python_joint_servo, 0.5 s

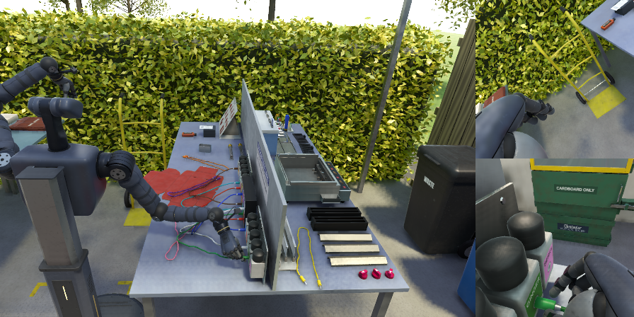R joints 15 20 109 94 -46 -63 82, -88 -755 71, -2 -60 -80, -100 4 0, 5, tips 13 35 123, 16 66 125, 7 45 63, -10 43 56, -22 42 51. L joints 129 33 -82 85 91 -99 52, 530 143 589, 0 0 -100, -100 0 0, 96, tips 15 12 123, 21 -106 124, 4 -106 125, -13 -107 122, -28 -104 102. Torso joints 761. Base. Camera -1119 -630 1081, 89 -7 -45, -6 -100 4
right.servo_j([0.264, 0.344, 1.895, 1.643, -0.801, -1.092, 1.434])
right.gripper.move(0.005)
right.move_thumb(0.013, 0.035, 0.123)
right.move_index(0.016, 0.066, 0.125)
right.move_middle(0.007, 0.045, 0.063)
right.move_ring(-0.010, 0.043, 0.056)
right.move_little(-0.022, 0.042, 0.051)
left.servo_j([2.247, 0.575, -1.432, 1.486, 1.584, -1.727, 0.914])
left.gripper.move(0.096)
left.move_thumb(0.015, 0.012, 0.123)
left.move_index(0.021, -0.106, 0.124)
left.move_middle(0.004, -0.106, 0.125)
left.move_ring(-0.013, -0.107, 0.122)
left.move_little(-0.028, -0.104, 0.102)
torso.move(0.761)
base.move(0.000, 0.000, 0.000)

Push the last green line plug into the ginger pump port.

right.servo_j([0.306, 0.279, 1.870, 1.824, -0.770, -1.153, 1.354])
right.gripper.move(0.002)
right.move_thumb(0.012, 0.037, 0.122)
right.move_index(0.016, 0.065, 0.125)
right.move_ring(-0.011, 0.043, 0.056)
right.move_little(-0.021, 0.042, 0.051)
left.servo_j([2.246, 0.577, -1.433, 1.485, 1.583, -1.726, 0.911])
